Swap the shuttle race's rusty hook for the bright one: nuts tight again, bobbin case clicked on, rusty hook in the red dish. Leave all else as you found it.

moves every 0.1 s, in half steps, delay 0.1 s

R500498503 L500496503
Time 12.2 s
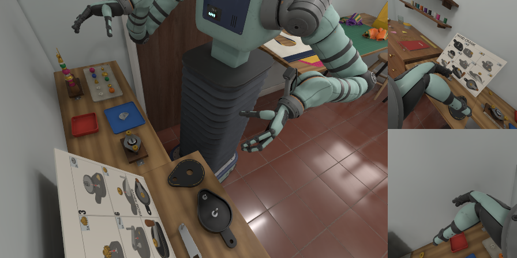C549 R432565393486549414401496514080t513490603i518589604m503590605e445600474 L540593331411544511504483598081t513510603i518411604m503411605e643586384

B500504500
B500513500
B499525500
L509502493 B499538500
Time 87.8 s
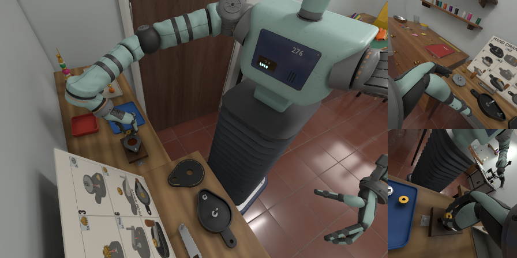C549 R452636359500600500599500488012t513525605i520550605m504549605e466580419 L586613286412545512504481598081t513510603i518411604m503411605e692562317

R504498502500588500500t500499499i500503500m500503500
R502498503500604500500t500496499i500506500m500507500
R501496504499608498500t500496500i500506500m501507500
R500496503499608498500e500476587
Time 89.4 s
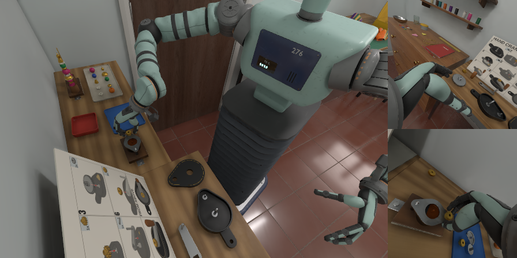C549 R452637359501600499400501502020t513523605i520556606m505556606e465584433 L586613286412545512504481598081t513510603i518411604m503411605e692562317

R501496502504552502500t500505500i500494500m500494500
Rt500505500i500494500m500494500
Rt500505500i500494500m500499500
R501498504500502500500t500504499i499498499m500497498
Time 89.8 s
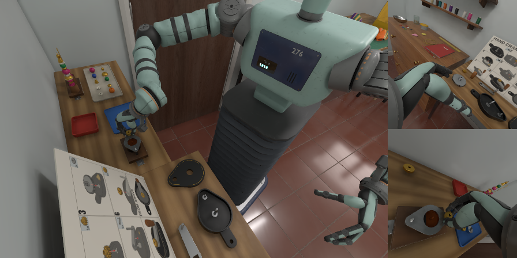C549 R452636359500600500403500525013t513527605i521552606m505553607e465583427 L586613286412545512504481598081t513510603i518411604m503411605e692562317

Rt501509497i499496498m500495497
hold
R500498503502486499500t501511497i499494498m500494498
R500498503502444499500
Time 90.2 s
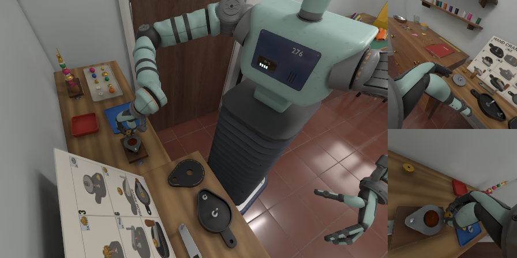C549 R452636359500600500403500524011t513528605i521552605m505552605e465583427 L586613286412545512504481598081t513510603i518411604m503411605e692562317

R500498503500408500500
R500498503497394500500t501511496i498494498m500494498
R498498501497392500500t501513496i498493498m500493498
R500496500498390501500t501514495i498492498m500493497e500462567
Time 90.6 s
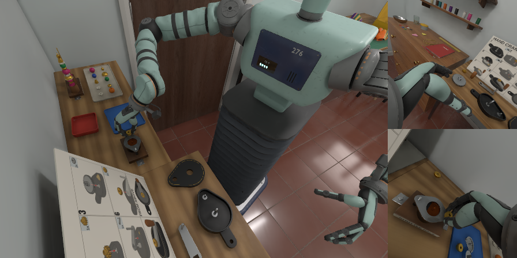C549 R452637359500600501414501449010t513528605i520552605m505551605e465581445 L586613286412545512504482598081t513510603i518411604m503411605e692562317

R503498500500392500500
R503498500499398498500
R503496500499404498500
R501498502499406498500
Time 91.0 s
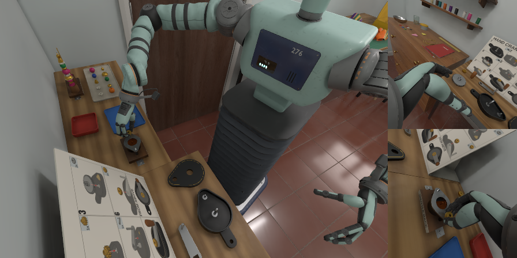C549 R452637359500600501467501406010t513528605i520551606m505552605e465574452 L585613286412545512504481598081t513510603i518411604m503411605e692562317

R500498500500406500500
R500496500498402501500
R503498500499394498500
R503498500499392498500
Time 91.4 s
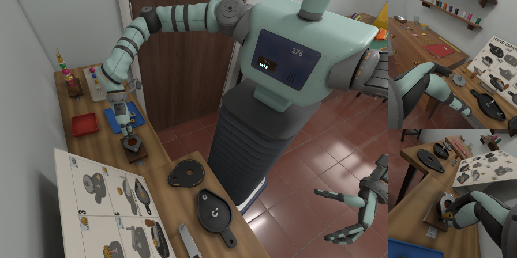C549 R452636359500600501538501407010t513528605i520551606m506551605e464575448 L586613286412545512504482598081t513510603i518411604m503411605e692562317

R504496499500390500500
R504496499500390500500
R506498501500390500500i499494498m499494498
R506496501501416502500t500507498i500497499m500497499
